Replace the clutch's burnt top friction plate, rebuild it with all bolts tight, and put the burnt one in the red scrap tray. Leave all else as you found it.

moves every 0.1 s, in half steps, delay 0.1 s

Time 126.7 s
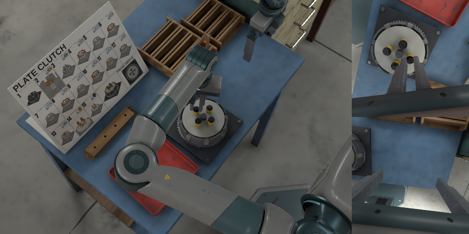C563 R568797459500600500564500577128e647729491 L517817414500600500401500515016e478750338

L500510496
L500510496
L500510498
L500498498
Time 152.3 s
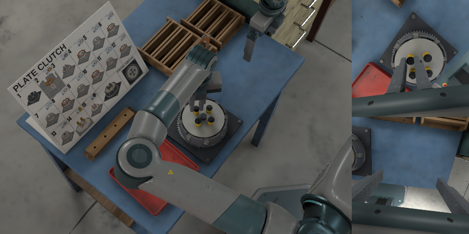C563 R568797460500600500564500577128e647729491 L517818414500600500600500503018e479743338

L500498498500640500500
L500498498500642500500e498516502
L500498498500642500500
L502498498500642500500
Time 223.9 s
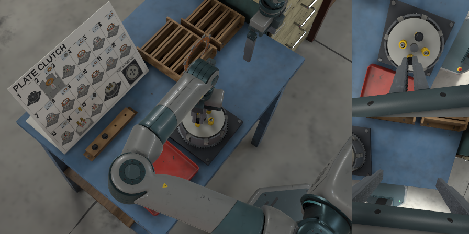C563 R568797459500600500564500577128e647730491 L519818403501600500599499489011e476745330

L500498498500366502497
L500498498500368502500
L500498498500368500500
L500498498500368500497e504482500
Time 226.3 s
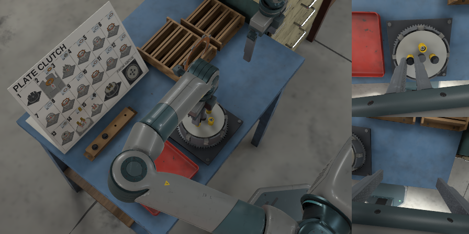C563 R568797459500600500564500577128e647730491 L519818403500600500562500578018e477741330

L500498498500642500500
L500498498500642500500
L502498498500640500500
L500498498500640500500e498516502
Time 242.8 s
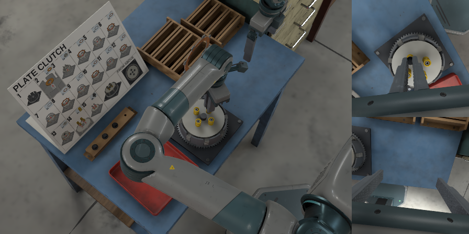C563 R568797459500600500564500577128e647729491 L528819415500600499541499409011e481749344

L500500498500364500500
L500500498500362500500e502486500
L500500500500362500500
L500500500500364500500
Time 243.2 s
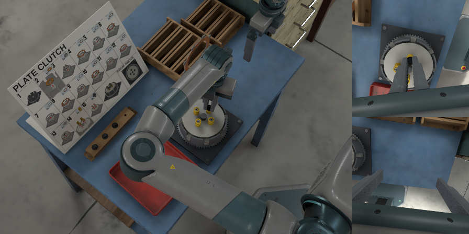C563 R568796459500600500564500577128e647729491 L528819415500600499597500476011e481747344

L500500500500364500500
L500500500502364500500
L500500500502362502500
L500500500500364502500e504480500
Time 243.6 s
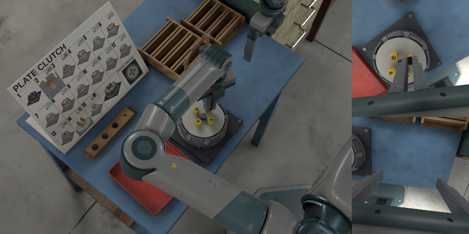C563 R568797459500600500564500577128e647729491 L528819415501600499584500554011e482744344

L498500500500364500500
L498500498500364500500
L498500498500386500500
L498500498500430502500
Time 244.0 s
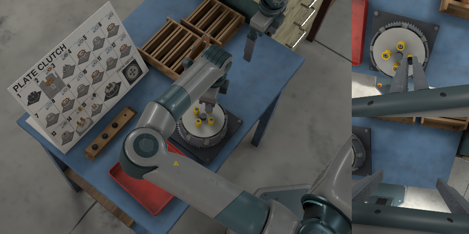C563 R568797459500600500564500577128e647729491 L528819415501600500520500598011e482741344

hold
hold
L498500498500498500500
hold
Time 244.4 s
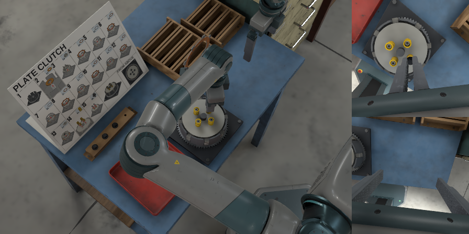C563 R568797460500600500564500577128e647729491 L528819415500600500489500599011e483740344

hold
L498498498500514500510
L498496498500534500507
L500496498502572500500
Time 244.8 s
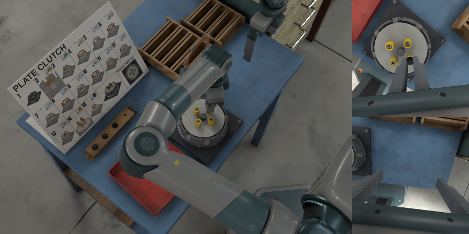C563 R568797460500600500564500577128e647729491 L528819415500600500490500599021e483740344

L500496498502606500500
L502496498502630500500e498516502
L500498498500638500500
L500498496500640500500
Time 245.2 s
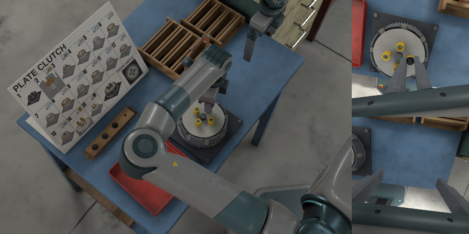C563 R568797460500600500564500577128e647729491 L528819415500600500542500591018e482742344

L500498496500640500500
L500498498500640500500
L500498498500640500500
L500498498500640500500e498516502
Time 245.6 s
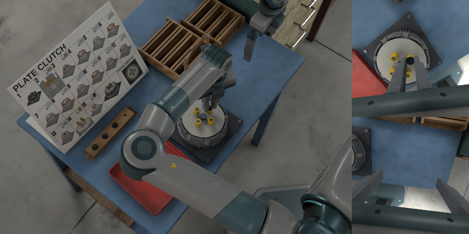C563 R568797460500600500564500577128e647729491 L528819415500600499595500531018e482745344

L500498496502642500500
L500498496502642500500
L500500498500640500500
L500500498500640500500
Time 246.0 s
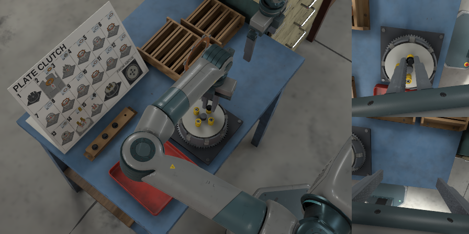C563 R568797460500600500564500577128e647729491 L528819415500600500587500450018e481748344

L500500498500640500500e500512502
L500498498500640500500
L500496498500640500500
L500498498500640500500
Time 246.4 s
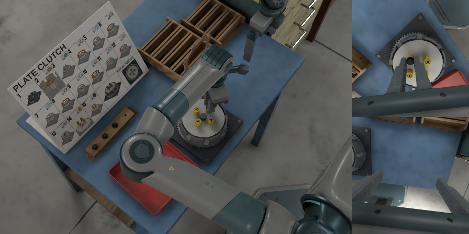C563 R568797460500600500564500577128e647729491 L528819415500600500532500405018e481750344

L500498498500642500500
L500500496500642500500
L500498496500642500500
L500498498500640500500e501508504
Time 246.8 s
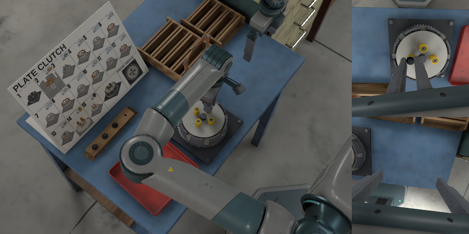C563 R568797460500600500564500577128e647729491 L528819415500600500451500413018e481752344

L500498498500640500500
L500500498500640500500
L500500496500636500500
L500498496500608500500
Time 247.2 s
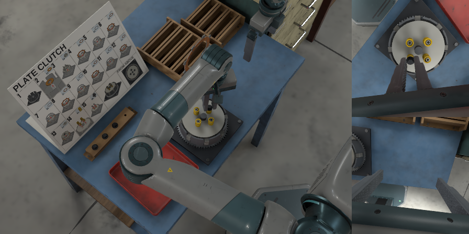C563 R568797460500600500564500577128e647729491 L528819415500600500401500487018e481754344

L500498498500574500500
L500498498502538500500
L500498498502514500490
L500498498502492500500
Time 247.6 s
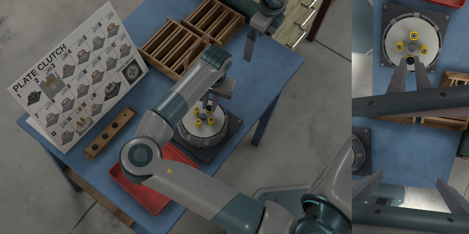C563 R568797460500600500564500577128e647729491 L528819415500600500408500538018e481755345

L500498498500470500500
L500498498500432500500
L500498498500398500497e503488504
L500498498500376500504
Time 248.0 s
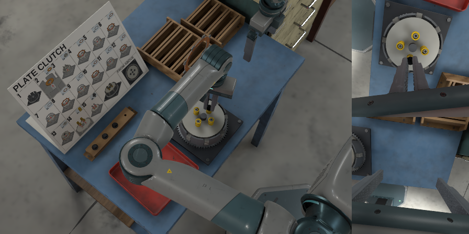C563 R568797460500600500564500577128e647729491 L528819415500600500403500525011e481755344

L500498496500370500500
L500498496500368500500
L500498496500366500500
L500498496500366500500
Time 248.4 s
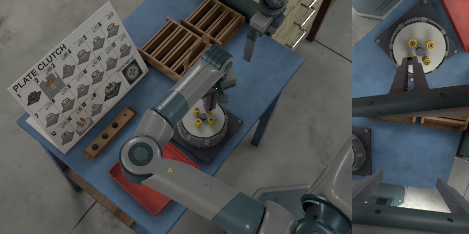C563 R568797460500600500564500577128e647729491 L528819415500600500412500453011e481753344

L500498498500366500500e502486500
L500498498500366500500
L500498498500366500500
L500498498500366500500
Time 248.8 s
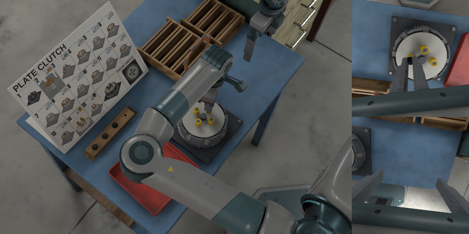C563 R568797459500600500564500577128e647730491 L528819415500600500472500404011e481751344

L500498498500366500500
L500498498500366500500
L500498498500366500500
L500498498502366500500e502486500
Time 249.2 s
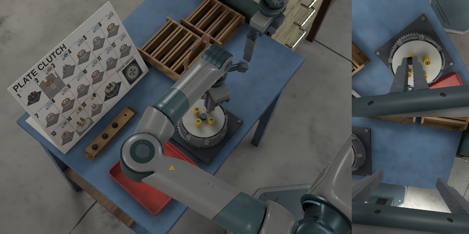C563 R568797459500600500564500577128e647730491 L528819415500600499549500413011e481749344

L500498498502366500500
L500498498502366500500
L500498498500366500500
L500498498500366500500
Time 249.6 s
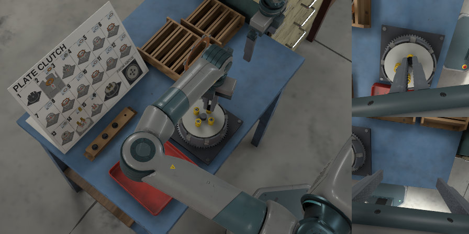C563 R568797459500600500564500577128e647729491 L528819415500600500596500473011e481747344

L500498498500366500500e504480500
L500498498500366500500
L500498498500366500500
L500498498500366502500
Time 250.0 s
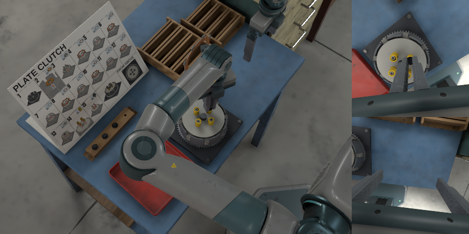C563 R568797459500600500564500577128e647730491 L528819415501600500587500550011e482744344

L500498498500366502500
L500498498500366500500
L500498498500366500500
L500498498500366500500
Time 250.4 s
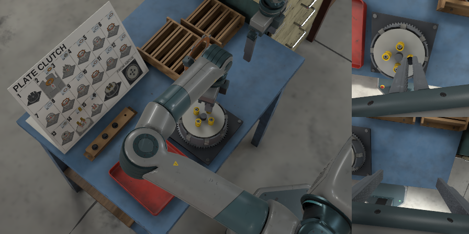C563 R568797460500600500564500577128e647730491 L528819415500600500525500597011e482741344

L500498498500374500500e506476501
L500498498500410500500
L500498498500452500500
hold
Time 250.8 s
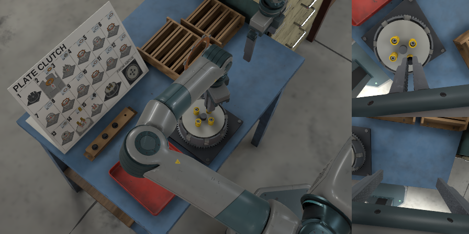C563 R568796460500600500564500577128e647729491 L528819415500600500455500589011e483737344

hold
hold
L500498498500514500510
L500498498500532500507
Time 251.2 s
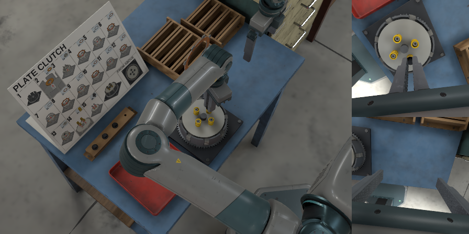C563 R568797460500600500564500577128e647729491 L528819415500600500449500586011e483737344

L500498496500570500500
L500498496500604500500
L500498496500630500500
L500498498500638500500
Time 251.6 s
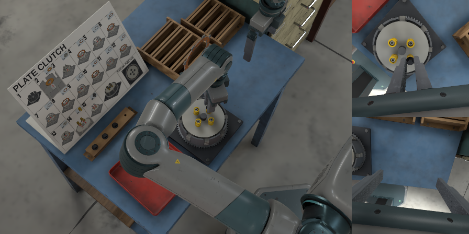C563 R568797460500600500564500577128e647729491 L528818415500600500480500598018e483739344

L500500498500640500500
L500498498502640500500
L500498496502642500500e496518500
L500498496500642500500
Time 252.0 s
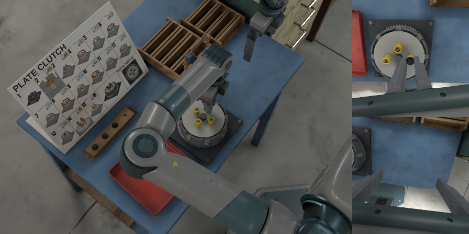C563 R568797460500600500564500577128e647729491 L528818415500600499558500582018e482743344

L500498498500642500500
L500500498500640500500
L500498498500640498500
L500498496500640500500
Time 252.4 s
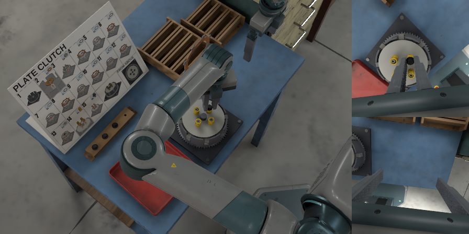C563 R568797460500600500564500577128e647729491 L528818415500600500599500512018e482746344

L500498496500640500500e498512500
L500498498500640500500
L500498498500640500500
L500498498500642500500
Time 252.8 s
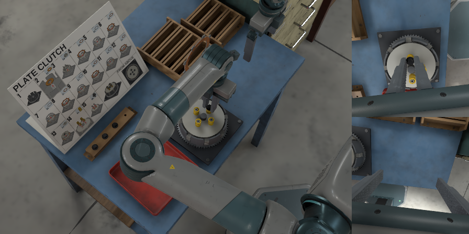C563 R568797460500600500564500577128e647729491 L528818415500600500576500435018e481748344

L500500498500642500500
L500498498500640500500
L500498498500640500500e500512502
L500498496500640500500
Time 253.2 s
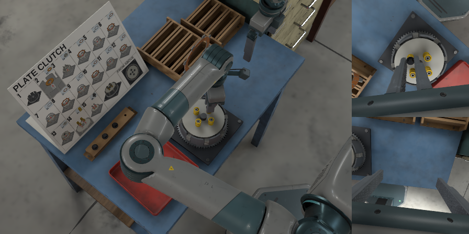C563 R568797460500600500564500577128e647729491 L528818415500600500502500400018e481751344

L500498496500642500500
L500498496500640500500
L500498498500640500500
L500500498500634500500
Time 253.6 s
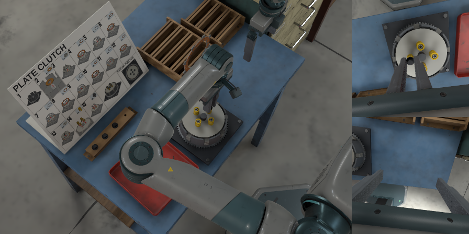C563 R568797460500600500564500577128e647729491 L528818415500600500428500431018e481753344

L500500498500608500500e500504500
L500500498500576500500
L500498498500540500500
L500498498500514500491
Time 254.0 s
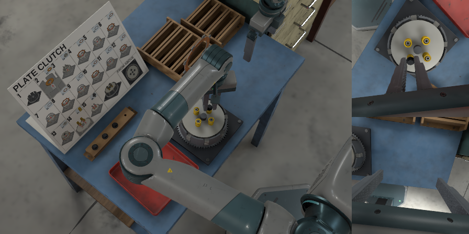C563 R568797460500600500564500577128e647730491 L528819415500600500400500491018e481754344

L500498498500490500500
L500498498500468500496
L500498498500434500500
L500498496500400500500
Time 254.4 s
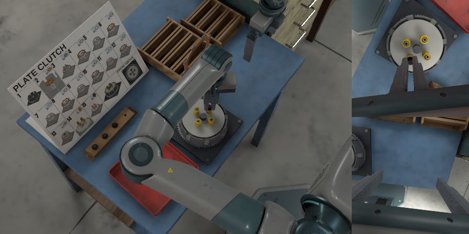C563 R568797459500600500564500577128e647730491 L528819415500600500400500492011e481754344

L500498496500378500500
L500498496500370500500
L500498498500368500500
L500498498500366500500
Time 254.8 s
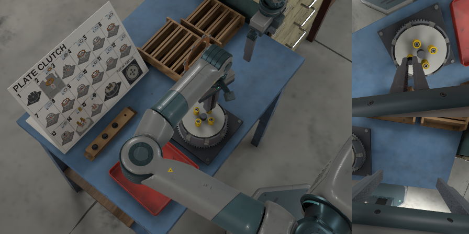C563 R568797460500600500564500577128e647730491 L528818415500600500425500434011e481753344

L500498498500366500500e503486504
L500498498500366500500
L500498498500368500500
L500498498500368500500
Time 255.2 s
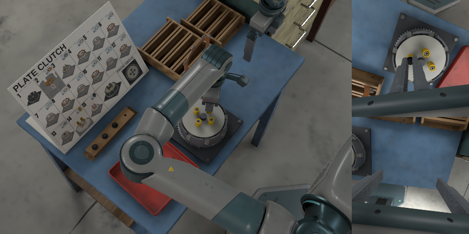C563 R568796459500600500564500577128e647729491 L528818415500600500494500400011e481751344

L500498498500368500500
L500498498500366500500
L500498498500366500500e502486500
L500498498500366500500
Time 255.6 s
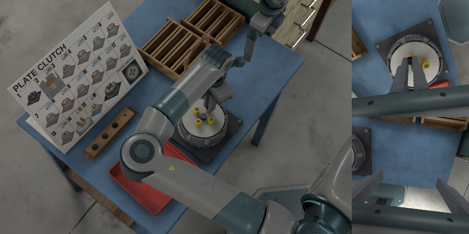C563 R568797459500600500564500577128e647729491 L528818415500600500566500425011e481749344

L500498498500368500500
L500498498500368502500
L500498498500368502500
L500498498500366500500e504482500
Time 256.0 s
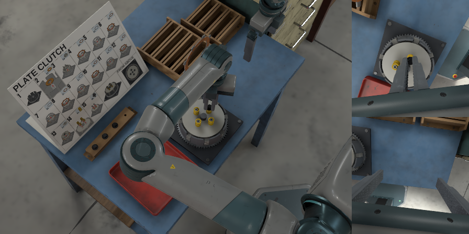C563 R568797459500600500564500577128e647729491 L528818415500600500600500494011e481746344

L500498498500366500500
L500498498500366500500
L500498498500368502500
L500498498500368502500
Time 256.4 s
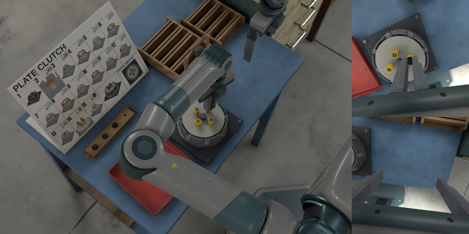C563 R568797459500600500564500577128e647730491 L528818415501600500574500567011e482743344

L500498498500368500500
L500498498500366500500
L500498498500366500500e506480503
L500498498500374500500
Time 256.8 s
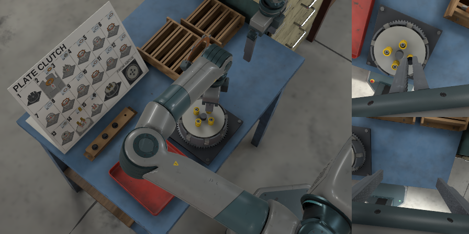C563 R568797460500600500564500577128e647730491 L528818415501600500506500600011e482741344

L500498498500410500500
hold
hold
hold
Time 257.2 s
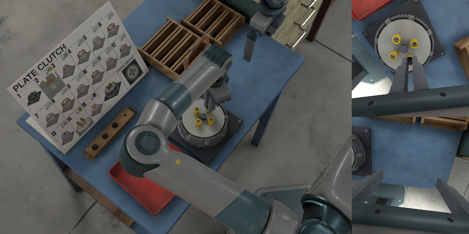C563 R568797460500600500564500577128e647729491 L528818415500600500450500586011e483738344

hold
L500498498500514500510
L500498498500532500507
L500498496500570500500
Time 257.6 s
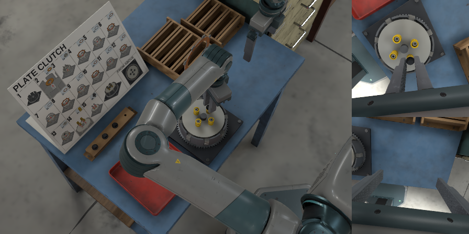C563 R568797460500600500564500577128e647729491 L528818415500600500452500588020e483737344

L500498496500604500500
L500498496500628500500
L500500498500638500500e496520501
L500498498502640500500
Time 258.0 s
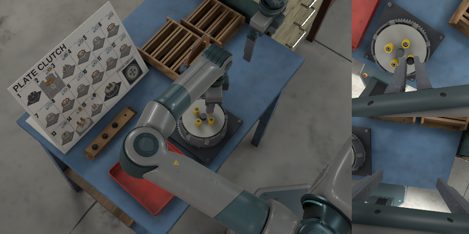C563 R568797460500600500564500577128e647729491 L528818415500600500510500600018e483740344

L500498498502642500500
L500498496500640500500
L500498496500640500500
L498498498500640500500
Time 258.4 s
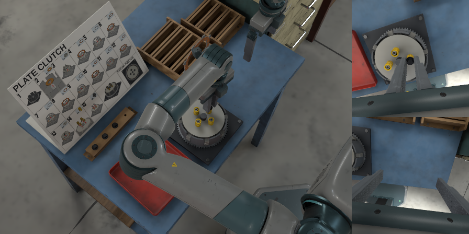C563 R568797460500600500564500577128e647729491 L528818415500600500580500560018e482743344

L500500498500642500500
L500500498500642500500e498518502
L500498496500640500500
L500498498500640500500
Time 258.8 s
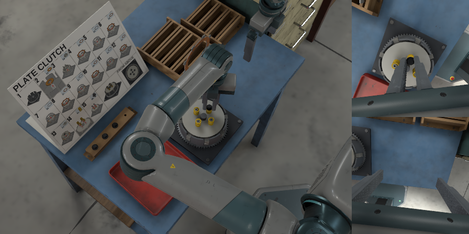C563 R568797460500600500564500577128e647729491 L528818415500600499598500481018e482747344

L500498498500640500500
L500500498500640500500
L500498498500640498500e500512502
L500498496500642498500
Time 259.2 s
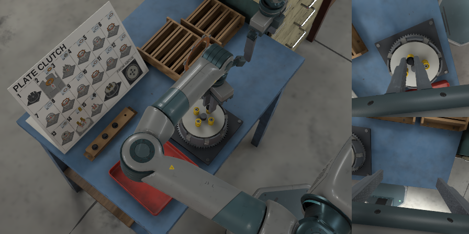C563 R568797460500600500564500577128e647729491 L528818415499600500552500415018e481749344

L500498496500642500500
L500498496500642500500
L500498498500640500500
L500498498500640500500
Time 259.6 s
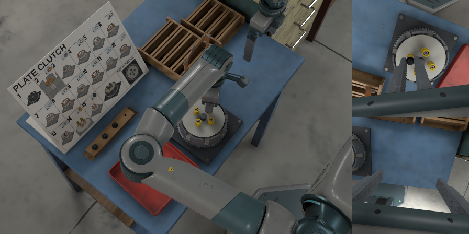C563 R568797459500600500564500577128e647729491 L528818415500600500471500404018e481751344

L500498498500640500500
L500498498500640500500e498508498
L500500498500636500500
L500498498500608500500
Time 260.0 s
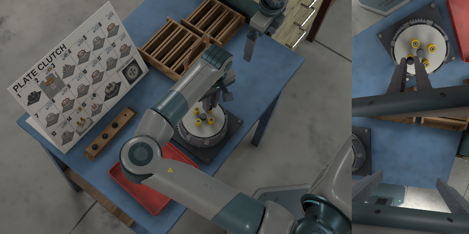C563 R568797460500600500564500577128e647729491 L528818415500600500410500456018e481753344

L500498496500574500500
L500498496500538500500
L500498496500514500491
L500498498502492500500
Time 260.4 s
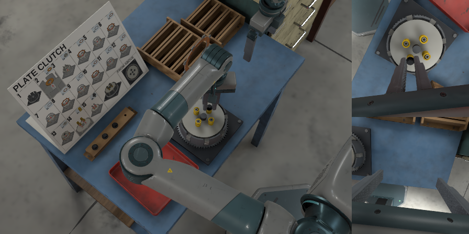C563 R568797460500600500564500577128e647730491 L528818415500600500400500497018e481754344

L500498498502470500500
L500498498500434500497
L500498498500400500497
L500498498500376500497
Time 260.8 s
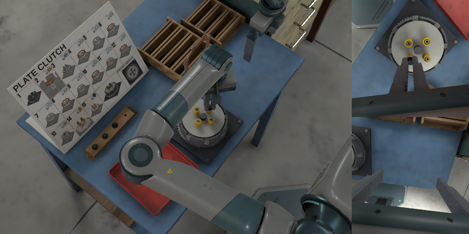C563 R568797459500600500564500577128e647730491 L528818415500600500403500475011e481754344

L500498498500368500497e502490502
L500498498500366500497
L500498498500368500497
L500498498500368500497
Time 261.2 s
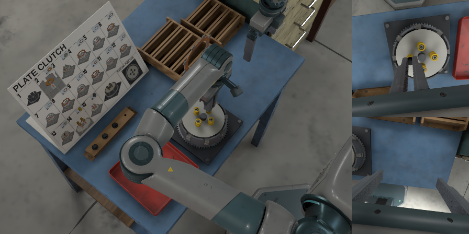C563 R568796460500600500564500577128e647729491 L528818415500600500448500415011e481752344

L500498498500368500497e502486500
L500498498500366500497
L500498498500366502497
L500498498500366500497
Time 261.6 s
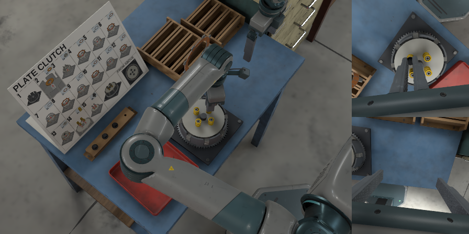C563 R568797459500600500564500577128e647729491 L528818415500600500513500401011e481750344

L500498498500368500500
L500498496500368500500
L500498496500368500497
L500498496500366500497e502486500
